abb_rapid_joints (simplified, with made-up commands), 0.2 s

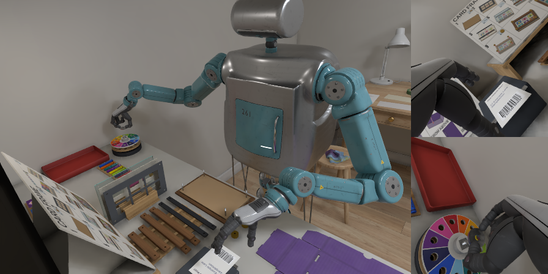R joints -15 48 46 97 33 -79 31, 317 -684 945, 0 1 -100, 56 -83 -1, 15, tips 17 26 107, 18 66 108, 7 45 65. L joints 7 32 -17 125 11 -51 23, 496 198 948, 46 -12 -88, -85 23 -48, 96, tips 15 12 123, 21 -106 124, 4 -106 125. Torso joints 344. Base. Camera 849 511 1496, -60 -66 -46, -71 70 -8
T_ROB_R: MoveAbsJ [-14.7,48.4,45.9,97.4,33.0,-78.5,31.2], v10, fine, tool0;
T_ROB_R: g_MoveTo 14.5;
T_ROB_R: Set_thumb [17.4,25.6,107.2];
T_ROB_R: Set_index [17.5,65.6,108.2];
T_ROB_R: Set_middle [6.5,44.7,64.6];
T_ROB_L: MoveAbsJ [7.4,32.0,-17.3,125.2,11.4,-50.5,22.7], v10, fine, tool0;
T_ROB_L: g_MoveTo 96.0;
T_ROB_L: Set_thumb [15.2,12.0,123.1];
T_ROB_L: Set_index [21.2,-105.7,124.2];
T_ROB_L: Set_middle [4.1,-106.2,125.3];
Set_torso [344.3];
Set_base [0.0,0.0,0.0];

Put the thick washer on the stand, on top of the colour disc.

T_ROB_R: MoveAbsJ [-12.6,47.8,42.3,93.1,29.7,-75.1,33.0], v150, fine, tool0;
T_ROB_R: g_MoveTo 0.0;
T_ROB_R: Set_thumb [16.7,28.1,104.8];
T_ROB_R: Set_index [18.4,60.3,106.1];
T_ROB_R: Set_middle [6.5,44.7,64.5];
Set_base [-0.2,-0.1,0.0];
